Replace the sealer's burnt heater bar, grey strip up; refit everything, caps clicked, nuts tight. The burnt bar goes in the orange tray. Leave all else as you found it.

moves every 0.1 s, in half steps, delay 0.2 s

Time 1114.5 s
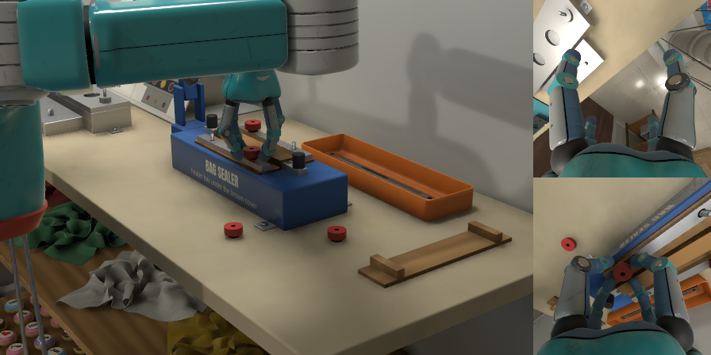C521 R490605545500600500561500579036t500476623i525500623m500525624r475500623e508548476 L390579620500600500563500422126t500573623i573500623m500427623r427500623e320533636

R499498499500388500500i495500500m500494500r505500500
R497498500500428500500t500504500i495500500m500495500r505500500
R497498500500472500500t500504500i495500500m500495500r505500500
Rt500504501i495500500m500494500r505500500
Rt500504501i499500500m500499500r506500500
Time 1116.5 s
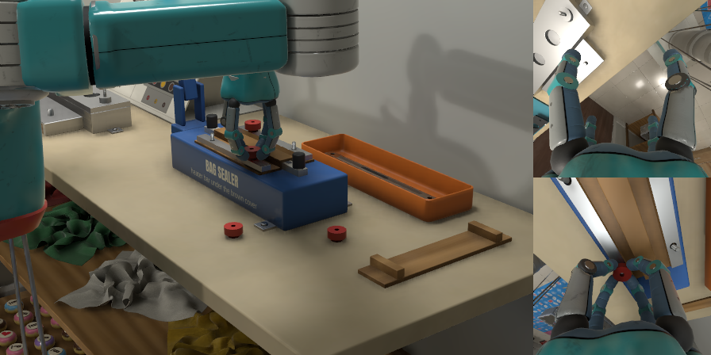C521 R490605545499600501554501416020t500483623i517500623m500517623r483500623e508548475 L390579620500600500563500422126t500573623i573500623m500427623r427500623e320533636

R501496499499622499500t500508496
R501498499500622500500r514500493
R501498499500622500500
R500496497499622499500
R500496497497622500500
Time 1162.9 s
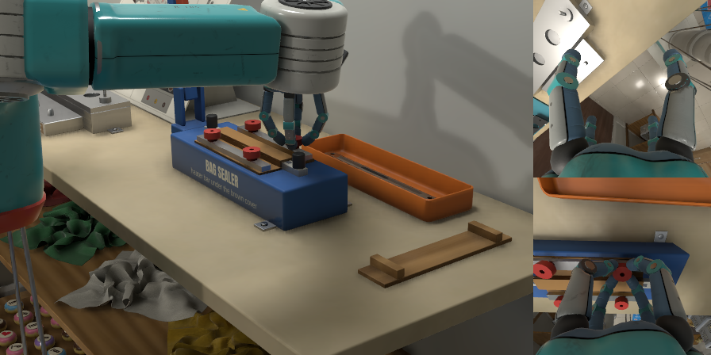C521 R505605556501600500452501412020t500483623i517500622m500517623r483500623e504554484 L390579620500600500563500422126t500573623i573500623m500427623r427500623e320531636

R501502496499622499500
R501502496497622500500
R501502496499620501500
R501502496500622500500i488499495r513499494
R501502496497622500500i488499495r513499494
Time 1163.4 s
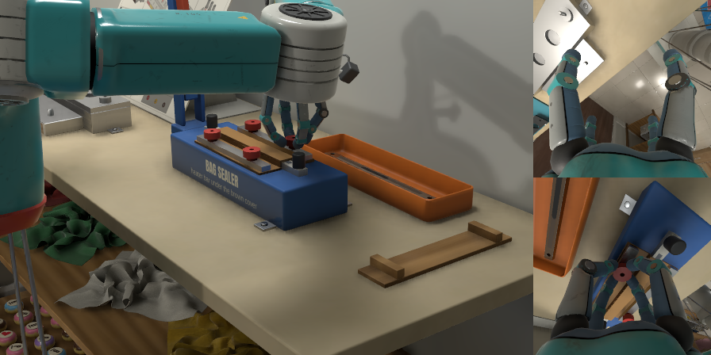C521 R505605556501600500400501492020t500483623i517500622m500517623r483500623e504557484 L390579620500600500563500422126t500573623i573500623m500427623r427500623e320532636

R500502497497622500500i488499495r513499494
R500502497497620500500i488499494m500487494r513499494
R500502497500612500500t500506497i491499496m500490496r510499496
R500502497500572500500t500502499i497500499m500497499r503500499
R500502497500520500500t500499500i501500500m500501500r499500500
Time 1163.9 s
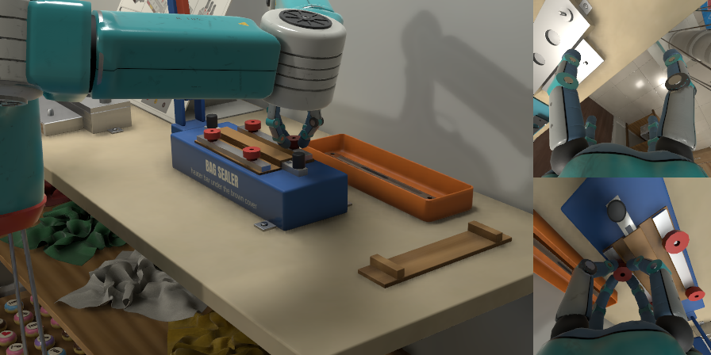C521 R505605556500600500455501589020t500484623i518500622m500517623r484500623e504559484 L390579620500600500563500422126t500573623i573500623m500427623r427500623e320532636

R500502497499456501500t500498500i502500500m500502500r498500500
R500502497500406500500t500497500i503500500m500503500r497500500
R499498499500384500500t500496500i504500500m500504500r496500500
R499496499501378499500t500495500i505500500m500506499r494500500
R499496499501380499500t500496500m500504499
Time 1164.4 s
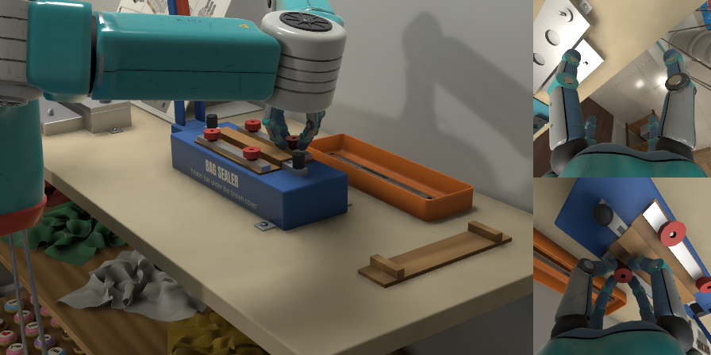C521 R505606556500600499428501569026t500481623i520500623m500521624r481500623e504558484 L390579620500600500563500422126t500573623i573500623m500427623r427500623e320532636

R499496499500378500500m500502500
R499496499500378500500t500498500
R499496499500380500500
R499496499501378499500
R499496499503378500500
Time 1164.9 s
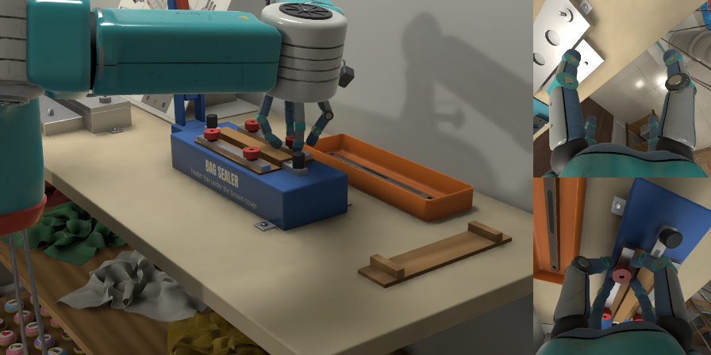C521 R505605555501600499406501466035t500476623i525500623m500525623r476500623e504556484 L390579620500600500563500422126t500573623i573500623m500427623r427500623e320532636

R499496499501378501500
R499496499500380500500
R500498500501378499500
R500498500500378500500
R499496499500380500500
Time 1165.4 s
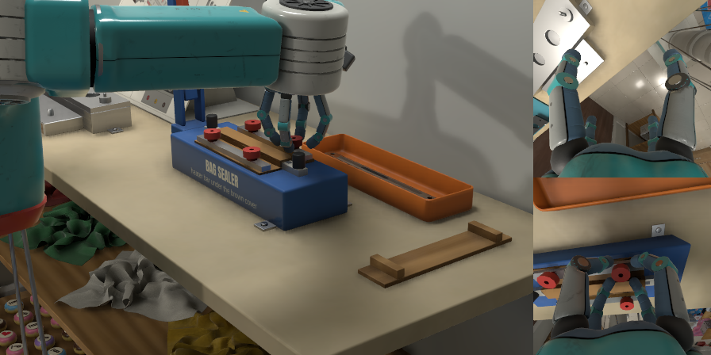C521 R505605555501600500489501401036t500475623i525500623m500525623r476500623e505554483 L390579620500600500563500422126t500573623i573500623m500427623r427500623e320532636

R499496499500380500500
R499498499501380499500
R499498499501380499500
R499496499500380500500
R499496499500378500500
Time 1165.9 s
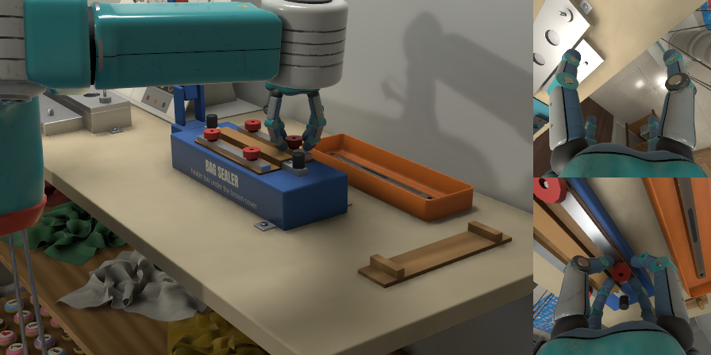C521 R505605555501600501590500455036t500475623i525500623m500525623r476500623e505553483 L390579620500600500563500422126t500573623i573500623m500427623r427500623e320532636

R499498499501380501500
R499498499501380501500
R500496500500378500500
R500496500500378500500t500503501i497500501m500495500r505500500
R499498499500378500500t500504501i496500501
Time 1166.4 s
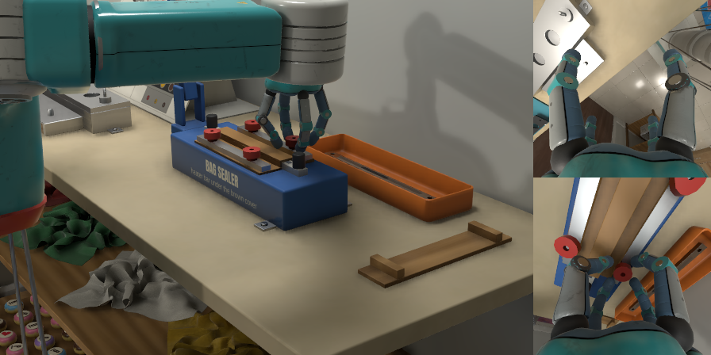C521 R505605555499600501586500552036t500475623i525500623m500525623r476500623e505551483 L390579620500600500563500422126t500573623i573500623m500427623r427500623e320532636

R499498499501388499500t500504500i495500500m500495500r505500500
R497496500501430499500t500506500i494500500m500494500r506500500
R499496499500472500500t500506500i494500500m500494500r506500500
Rt500505500i494500500m500496500r506500500
Rt500506500i499500499m500499499r501500499
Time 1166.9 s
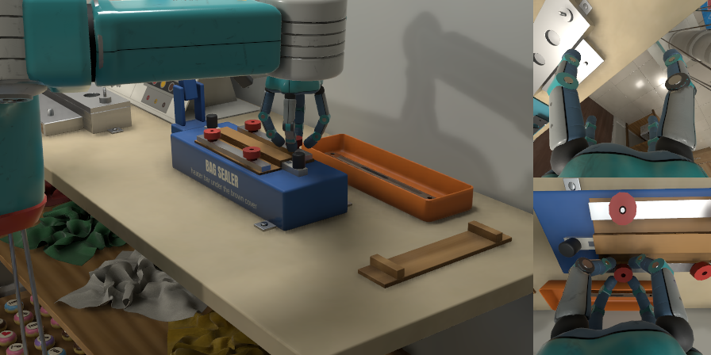C521 R505605556500600500515500599024t500482623i519500624m500519624r482500624e505551484 L390579620500600500563500422126t500573623i573500623m500427623r427500623e320532636

R499498499500510500500t500503498i493500497m500492497r506500497
R499498499500550500500t500506496i488500494m500487494r511500494
R500498500500594500500t500509494i484500492m500482491r515500492
R499496499500616500500t500509495m500484492
R499496499500622500500i485500493r514500494e500510500
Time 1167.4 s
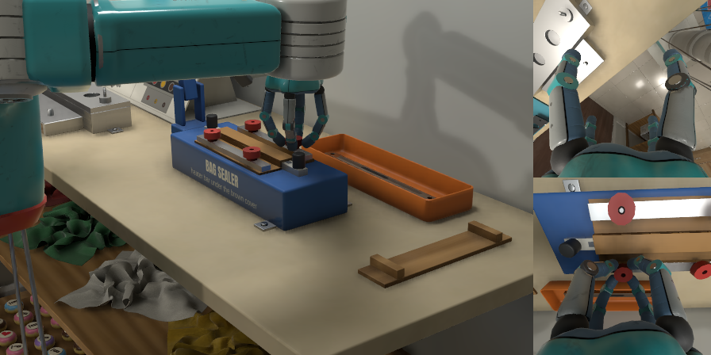C521 R505605556500600500538500592021t500484623i518500623m500518624r484500623e505551483 L390579620500600500563500422126t500573623i573500623m500427623r427500623e320532636

R501496499500620500500m500485493
R501496499500620500500
R501496499499620499500
R501496499499622499500
R501496499500622500500
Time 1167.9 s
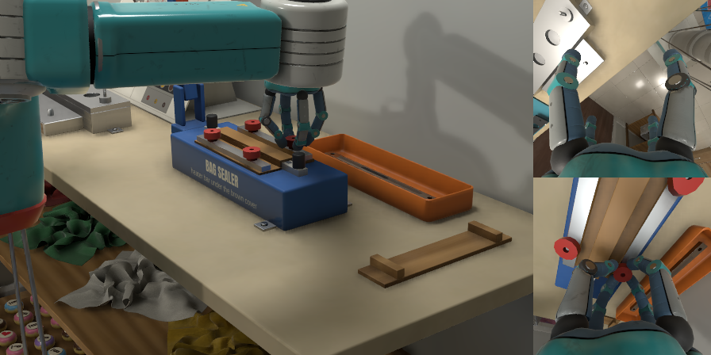C521 R505605556500600501600500508020t500483623i518500623m500517623r484500623e505553483 L390579620500600500563500422126t500573623i573500623m500427623r427500623e320531636

R501496499500622500500
R501496499500622500500
R503496497499622499500
R503496497499622499500
R503496497500622500500
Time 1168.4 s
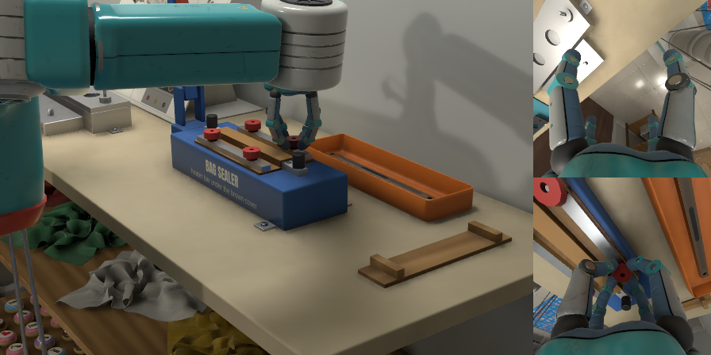C521 R505605556500600501551501414020t500483623i518500623m500517623r484500623e505554483 L390579620500600500563500422126t500573623i573500623m500427623r427500623e320531636

R503496497500624500500
R503496497499622499500
R501498496499620499500e499512501
R501498496500622500500
R501496496500622500500
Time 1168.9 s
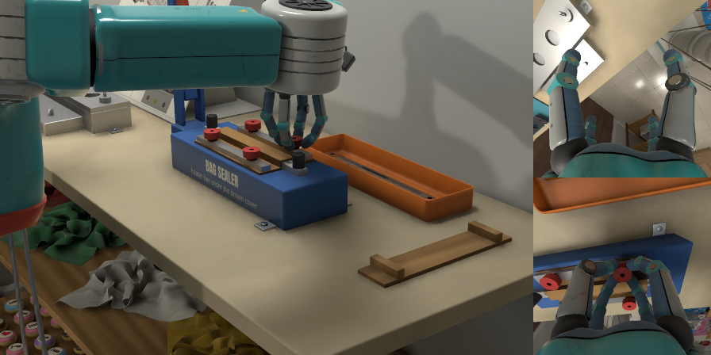C521 R505605556501600500445501416020t500483623i517500623m500517623r484500624e504555484 L390579620500600500563500422126t500573623i573500623m500427623r427500623e320532636

R501496496497622500500
R501498496497622500500
R501498496500620500500
R501496496500620500500
R500496497497622500500i487500494r515500492
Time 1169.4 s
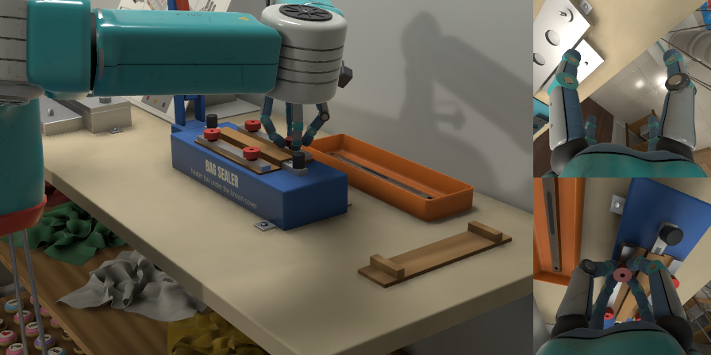C521 R505605556501600500401501512020t500484623i517500623m500517623r484500624e504557484 L390579620500600500563500422126t500573623i573500623m500427623r427500623e320532636

R500498497497622500500
R500496497500614500500t500507497i490500495m500489495r511500494
R498496496500570500500t500502499i496500499m500496499r504500499
R500496497500518500500t500499500i501500500m500501500r499500501
R500496497500454500500t500498500i502500500m500502500r498500500
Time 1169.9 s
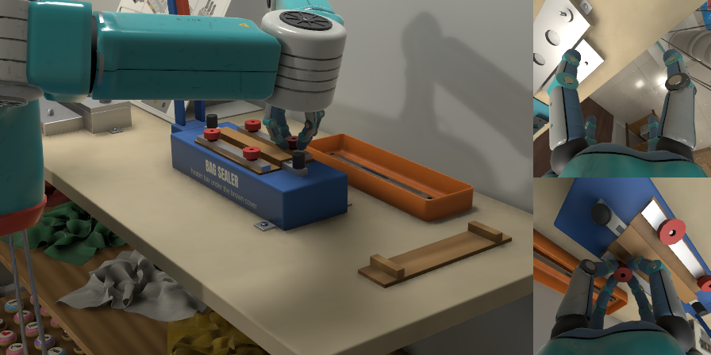C521 R505606556500600500461500592021t500484623i518500623m500518624r484500623e504559484 L390579620500600500563500422126t500573623i573500623m500427623r427500623e320532636

R499498499500406500500t500497500i503500500m500503500r497500500
R499498499500384500500t500495500i504500500m500504500r495500500
R499496499500378500500t500494500i505500499m500506499r492500499
R499496499501378499500m500504499
R497498500501380499500m500502499r496500499
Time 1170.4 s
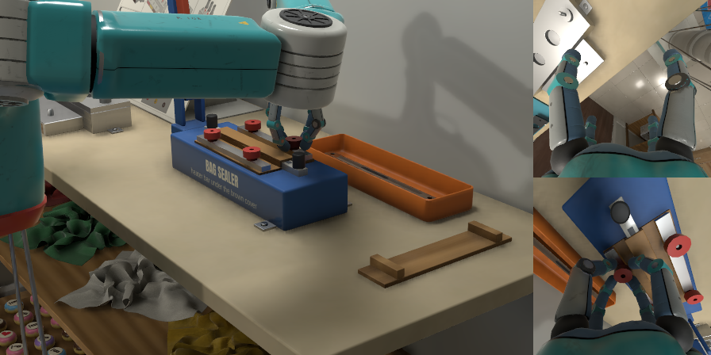C521 R505606555500600499414501551029t500479623i522500624m500522624r479500624e504557484 L390579620500600500563500422126t500573623i573500623m500427623r427500623e320532636

R499498499500380500500i501500500r499500500
R499496499500380500500t500499500
R499496499501378501500
R499496499501378501500
R499496499501378499500
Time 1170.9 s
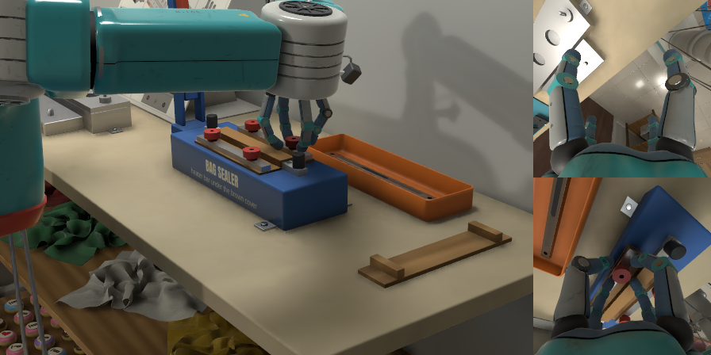C521 R505605555501600500416501446036t500476623i525500623m500525623r475500623e504555484 L390579620500600500563500422126t500573623i573500623m500427623r427500623e320532636

R499496499501378499500
R499498499500380500500
R499498499500380500500
R499496499501378501500
R499496499501378501500
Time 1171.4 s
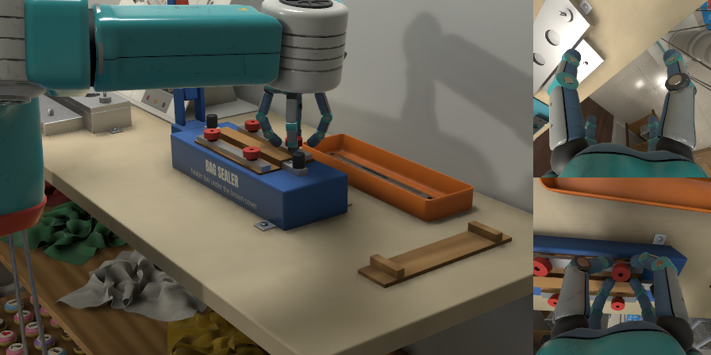C521 R505605555501600500511500401036t500475623i525500623m500525623r475500623e505553483 L390579620500600500563500422126t500573623i573500623m500427623r427500623e320532636

R500496500501378499500
R500498500501378499500
R499496499500380500500
R499496499500378500500
R499496499500380500500
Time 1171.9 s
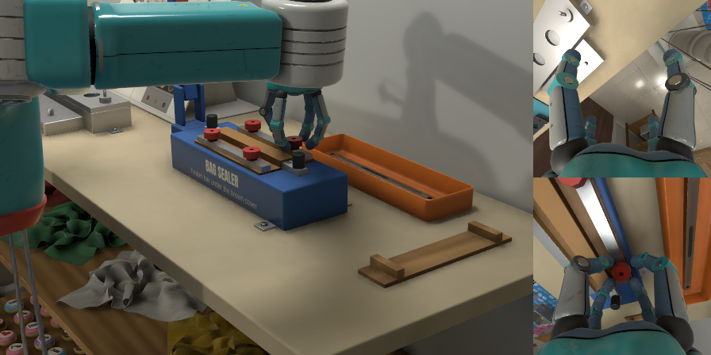C521 R505605555500600501594500467036t500475623i525500623m500525623r475500623e505552483 L390579620500600500563500422126t500573623i573500623m500427623r427500623e320532636

R499498499500378500500
R499498499501380501500
R500498500501380501500t500504500i496500500m500496500r504500500
R500496500501380499500m500495500r505500500
R497496500501388499500t500504500i496500500
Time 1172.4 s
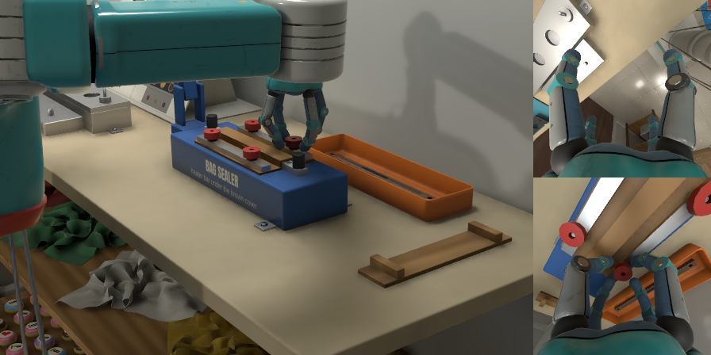C521 R505605555499600500571501570036t500475623i525500623m500525623r475500623e505551483 L390579620500600500563500422126t500573623i573500623m500427623r427500623e320532636

R499496499500428500500t500504500i495500500m500495500r505500500
R499498499500474500500t500504500m500495500r505500500
R499498499t500504500i495500500m500495500r505500500
Rt500504500i501500500m500500499r505500500
R500498497500500500500t500501500i498500499m500497499r502500499
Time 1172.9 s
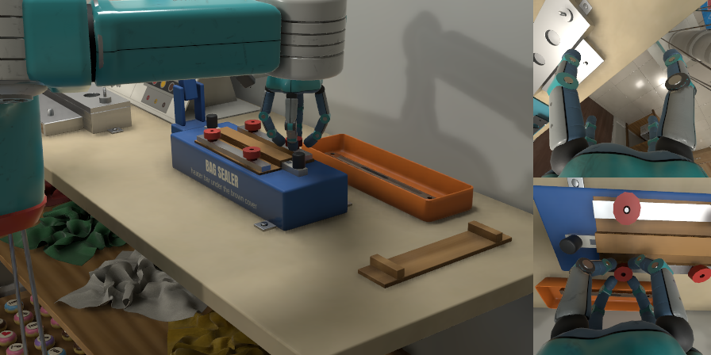C521 R505605556500600500514500599024t500482623i519500623m500519624r482500623e505551484 L390579620500600500563500422126t500573623i573500623m500427623r427500623e320532636

Rt500503498i493500496m500492496r507500496
R499498499500526500500t500505497i488500495m500488495r509500495
R499496499500574500500
R499496499500608500500
R499496499500618500500i491500496
R499496499500622500500
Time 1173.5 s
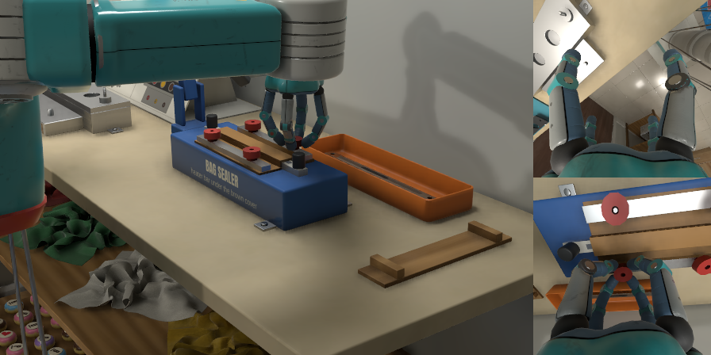C521 R505605556500600500548500588021t500483622i518500623m500518623r484500623e505551483 L390579620500600500563500422126t500573623i573500623m500427623r427500623e320532636

R501496499500622500500e500510500
R501496499499620501500
R501496499499622501500
R501496499500624500500t500507497i488500495m501489495r510500495
R501496499499622499500t500508497i487500495m501488495r511500495
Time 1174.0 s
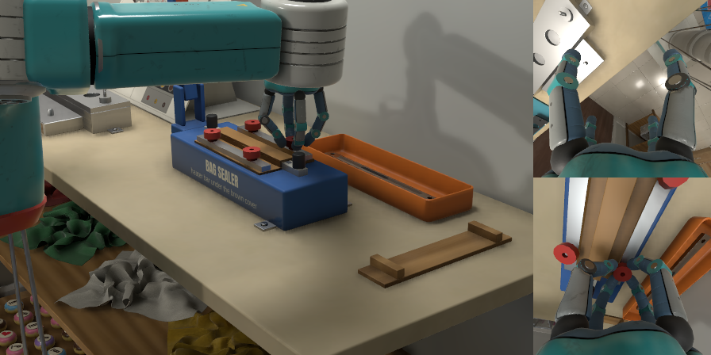C521 R505605556499600500599501486021t500483623i518500623m500517623r484500623e505553483 L390579620500600500563500422126t500573623i573500623m500427623r427500623e320532636

R501496499499622499500t500509496i487500494r512500494
R501496499499620499500
R501496499500622500500m501488494
R503496497500622500500
R503496497499622499500
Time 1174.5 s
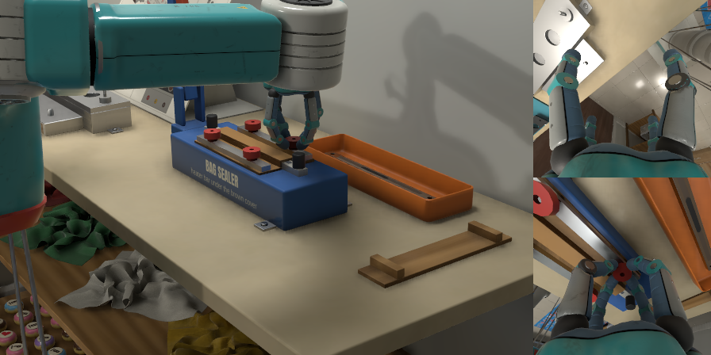C521 R505605556500600501541500409020t500483623i517500623m500517623r484500623e505554483 L390579620500600500563500422126t500573623i573500623m500427623r427500623e320532636

R503498497499622499500
R501496496500622500500e499512501
R501496496500622500500
R501498496499622499500
R501498496497622500500
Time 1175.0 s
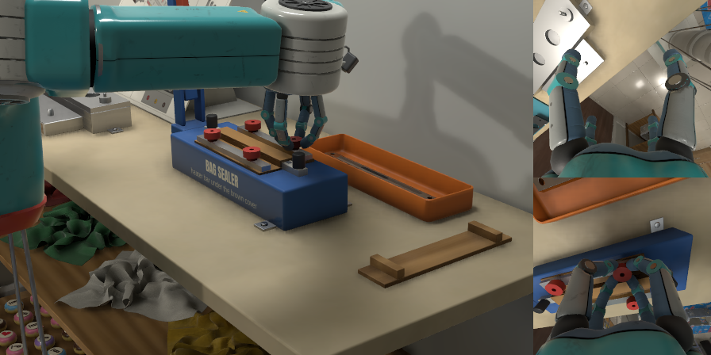C521 R505605556501600501436501423020t500483623i517500622m500517623r483500623e504556483 L390579620500600500563500422126t500573623i573500623m500427623r427500623e320531636

R501496496499620501500
R501496496500620500500
R501498496499622499500
R500498497497622500500
R500496497499622501500
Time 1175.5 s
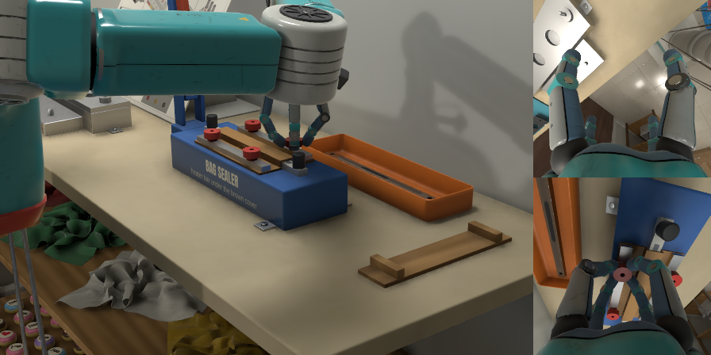C521 R505605556501600500403501523020t500484622i517500622m500518623r483500623e504558484 L390579620500600500563500422126t500573623i573500623m500427623r427500623e320531636

R500496497500622500500
R500496497500594500500t500504498i494500497m500493497r507500497
R500496497500546500500t500499500i499500500m500499500r500500501
R500496497500486500500t500498500i501500500m500501500r498500500
R500496497500426500500t500497500i502500500m500502500r497500500
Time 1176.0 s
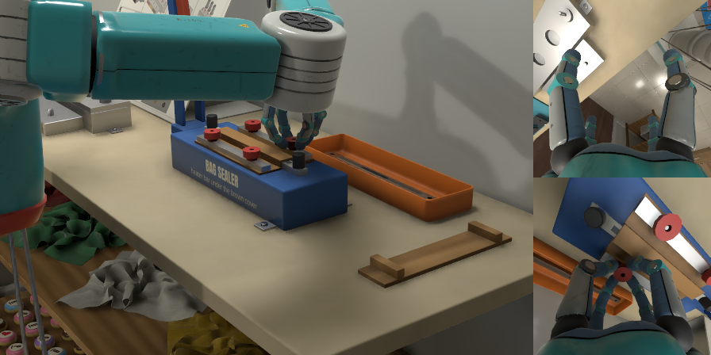C521 R505605556500600500464500593021t500484622i518500623m500518623r483500623e504559484 L390579620500600500563500422126t500573623i573500623m500427623r427500623e320531636

R499498499500392500500t500496500i503500500m500503500r496500500
R499498499501382499500t500495500i505500500m500505499r494500500
R499496499501380499500t500495500m500505499
R499496499500380500500m500503500
R497498500500380500500r498500500
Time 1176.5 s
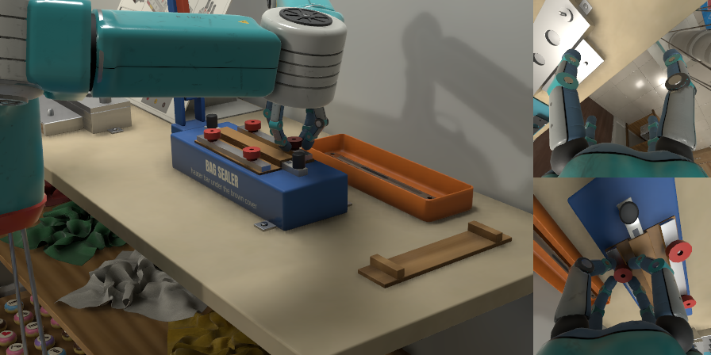C521 R505605555501600500409501542031t500478623i522500623m500522623r478500623e504557484 L390579620500600500563500422126t500573623i573500623m500427623r427500623e320531636

R497498500500380500500
R499496499501380499500
R499496499503380500500t500500501
R499496499501380501500
R499496499500380500500
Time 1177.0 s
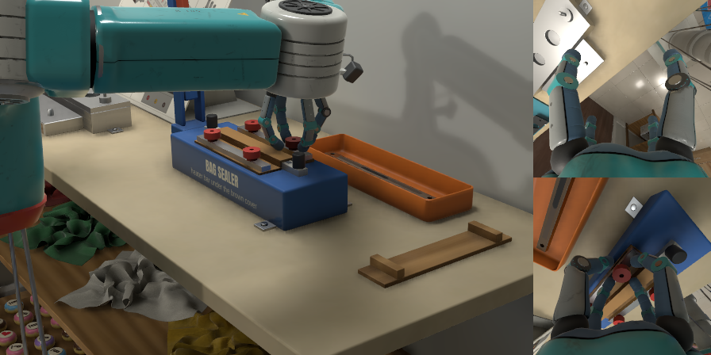C521 R505605556501600500422501438036t500476623i524500623m500525623r476500623e505555483 L390579620500600500563500422126t500573623i573500623m500427623r427500623e320531636

R499496499501380499500
R499498499501380499500
R499498499500380500500
R499496499500380500500
R499496499500380500500
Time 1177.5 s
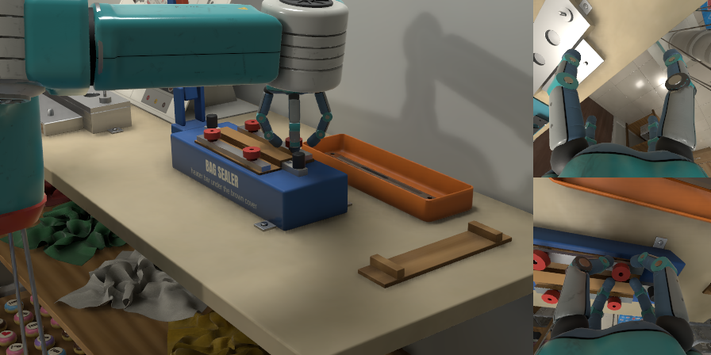C521 R505605555501600501531500405036t500476624i524500623m500525623r476500623e505553483 L390579620500600500563500422126t500573623i573500623m500427623r427500623e320531636

R499496499500380500500
R500498500501380501500
R500498500501382501500
R499496499501382499500t500506500i495500500m500495500r505500500
R499496499501380499500
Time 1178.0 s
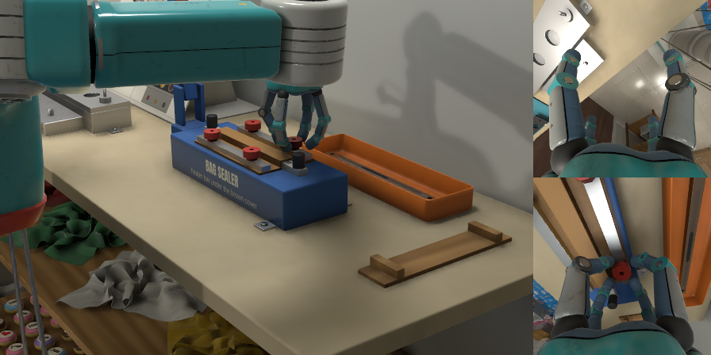C521 R505605555500600500599500485036t500476624i524500623m500525623r476500623e505552483 L390579620500600500563500422126t500573623i573500623m500427623r427500623e320531636

R499498499500406500500t500506500i495500500m500494500r505500500
R499498499500454500500t500506500i495500500m500494500r505500500
Rt500506500i495500500m500494500r505500500
Rt500501500i495500500m500494500r505500500
Rt500500499i500500499m500499499r505500500
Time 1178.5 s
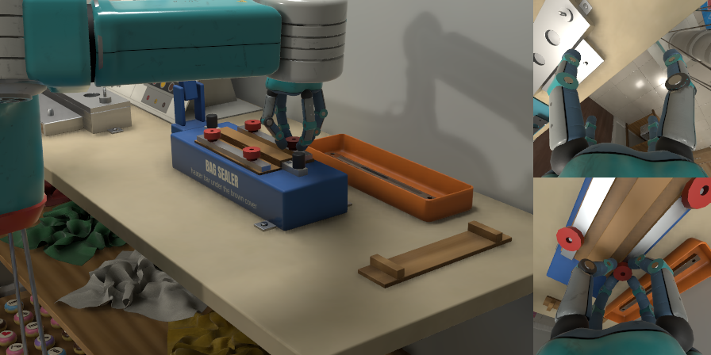C521 R505605556500600500588500547023t500482624i519500623m500519624r481500623e505551483 L390579620500600500563500422126t500573623i573500623m500427623r427500623e320531636

R501498499500524500500t500508496i491500496m500491495r507500496
R500498497500566500500t500521489i475500485m500475485r523500486
R499498499500596500500t500531480i462500471m500462471r535500471
R500496500500608500500i462500471m500463471e500510497
R501496499500608500500t500532477i460500466m500460466r537500468
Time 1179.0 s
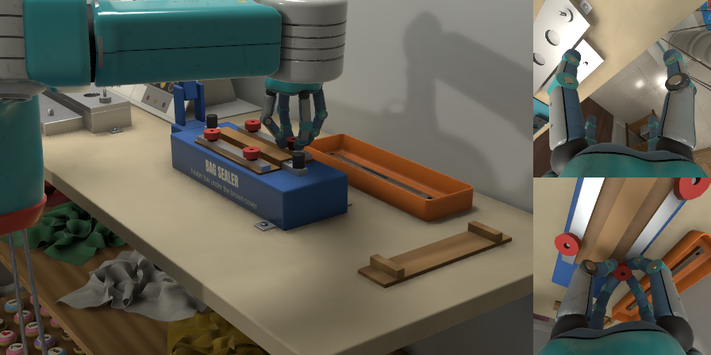C521 R505605555500600501598500518019t500484624i518500623m500517623r485500623e505552483 L390579620500600500563500422126t500573623i573500623m500427623r427500623e320531636

R501496499500608500500t500534473i458500461m500458461r540500463
R501496499500608500500t500535471i457500458m500457458r541500460
R501496499499608499500
R501496499499608499500i458500459
R503496497500608500500
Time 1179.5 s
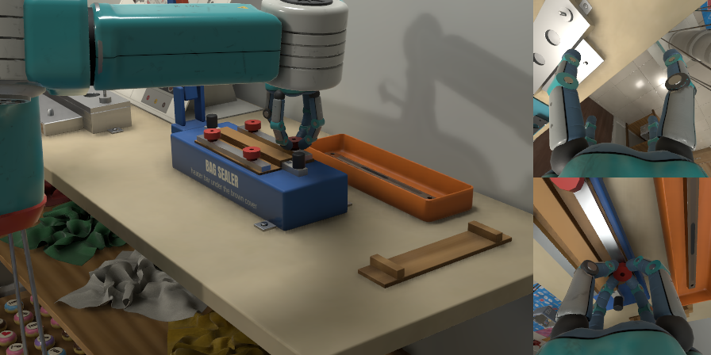C521 R505606556500600501569501427018t500484623i517500623m500516623r485500622e505554483 L390579620500600500563500422126t500573623i573500623m500427623r427500623e320532636

R503496497500608500500
R503496497500608500500
R503496497499608499500
R503496497497608500500
R501496496499608501500
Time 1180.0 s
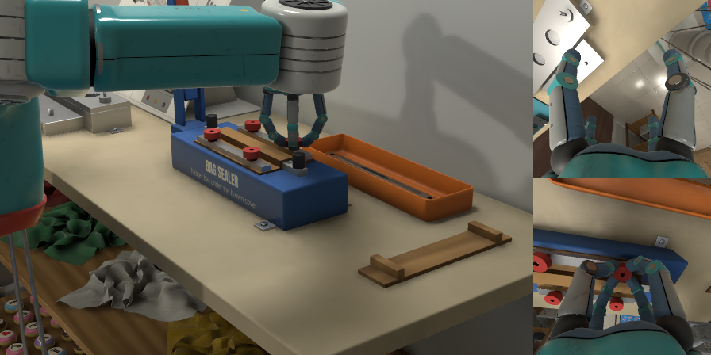C521 R505606556501600501477501403018t500485623i516500622m500516623r485500622e505554483 L390579620500600500563500422126t500573623i573500623m500427623r427500623e320532636

R501496496500610500500
R501496496499598499500
R501496496499582499500e497514503
R501496496500570500500
R501496496500566500500
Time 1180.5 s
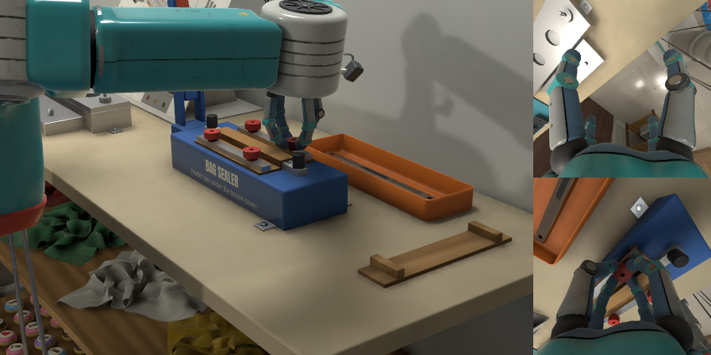C521 R505606556501600500408501461018t500485623i516500622m500516623r485500622e504556484 L390579620500600500563500422126t500573623i573500623m500427623r427500623e320532636

R501496496499566501500
R501496496499566501500
R500496494500556500500
R500496494499540499500
R501496496500528500500
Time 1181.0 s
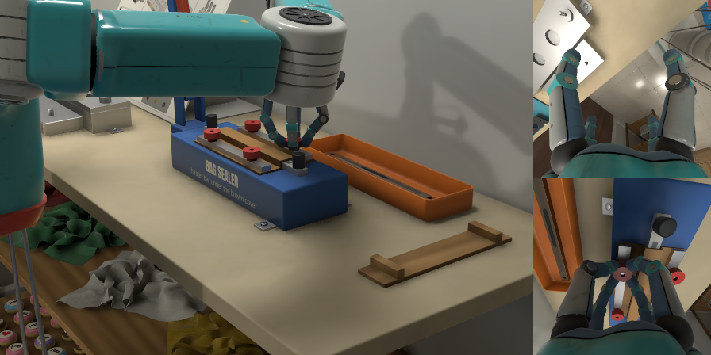C521 R505606556501600500403501524018t500485623i516500622m500516623r485500622e504558484 L390579620500600500563500422126t500573623i573500623m500427623r427500623e320532636

R499496499500496500500
hold
hold
hold
hold
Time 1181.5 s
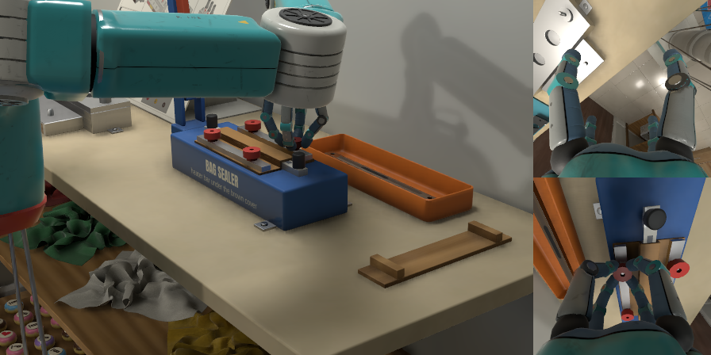C521 R505606556501600499404501527018t500485623i516500622m500516623r485500622e504558484 L390579620500600500563500422126t500573623i573500623m500427623r427500623e320532636

R499496499500496500500t500528481i464499472m500464471r535499472
R499496499500492500500t500510495i486500493m500485493r514500493
R499496499501492499500t500499500i501500500m500501500r499500500
R500494497t500498500i502500500m500502500r498500500
R500494497501500501500t500497500i502500500m500503500r497500500
R499490499t500497499i503500499m500503499r497500499
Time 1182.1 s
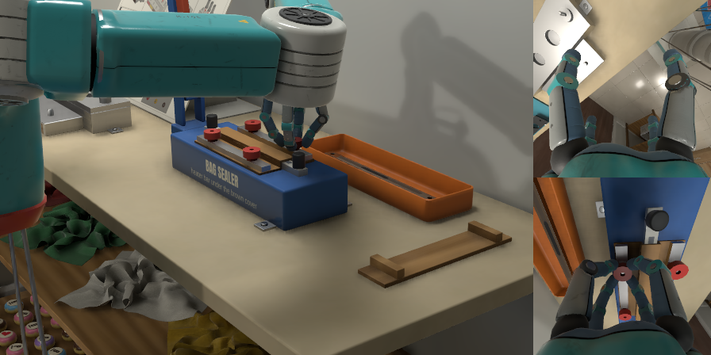C521 R505605556501600500403501523023t500482624i519500623m500519624r482500623e504558484 L390579620500600500563500422126t500573623i573500623m500427623r427500623e320532636

R499482499500500500500t500493500i506500500m500506500r493500500
R499470499500496500500i505500500m500505500
R497452497500480500500t500496500
R497436497500462500500r498500500
R497428495501448499500
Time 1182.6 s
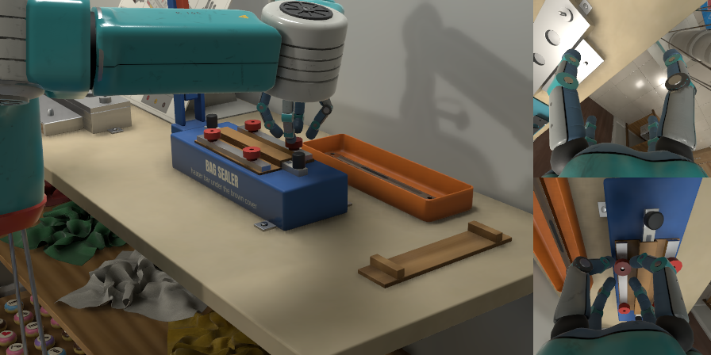C521 R505598556501600500401501514036t500475623i524500623m500524623r475500623e504555484 L390579620500600500563500422126t500573623i573500623m500427623r427500623e320532636

R496426489501440499500
R495430482500436500500e505450488
R493436475500434500500t500496500i504500500m500504500r496500500e507444477
R488448463500434500500t500487500i513500500m500513500r487500500e511446464
R484466451500436500500t500479500i521500500m500521500r479500500e511466451
